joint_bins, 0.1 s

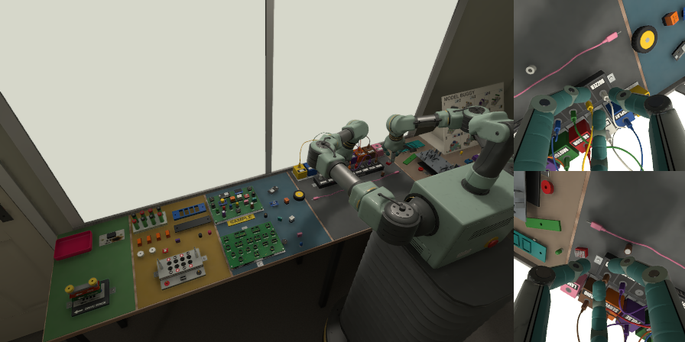R joints 91 38 -104 98 108 -108 16, 545 -267 128, 14 -30 -94, 17 95 -28, 26, tips 0 -21 147, 18 10 146, -19 10 147. L joints 87 10 -96 78 117 -118 22, 563 64 132, 11 27 -96, -6 96 27, 27, tips 0 22 147, 19 -10 146, -18 -11 146. Torso joints 426. Base. Camera -318 757 1099, 70 -25 -67, -35 -93 -2

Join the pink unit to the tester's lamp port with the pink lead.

126 123 123 125 129 122 124 47 128 128 128 128 128 128 128 128 128 126 128 121 131 129 123 127 48 128 128 128 128 128 128 128 128 128 128 128 128 128
